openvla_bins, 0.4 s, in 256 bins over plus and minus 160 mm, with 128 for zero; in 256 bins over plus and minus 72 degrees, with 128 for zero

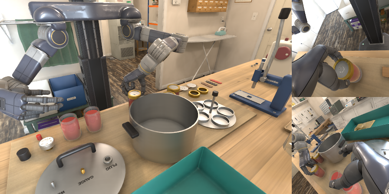R -295 1 485, 62 -5 79, 75 33 -57, 79, tips 15 0 125, 24 94 126, 6 94 125, -10 40 66, -21 39 60. L -52 -17 718, 0 86 50, 95 16 -28, 57, tips 15 -10 125, 24 -82 125, 6 -82 125, -10 -42 56, -22 -41 51. Base. Camera 450, 0 -86 -50

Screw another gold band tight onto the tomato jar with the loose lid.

183 112 167 128 128 128 210 128 128 128 128 128 128 128 128 128 128 128 128 128 128 128 129 103 112 128 142 136 111 128 128 128 128 128 128 128 128 128 128 128 128 128 128 128 128 128 128
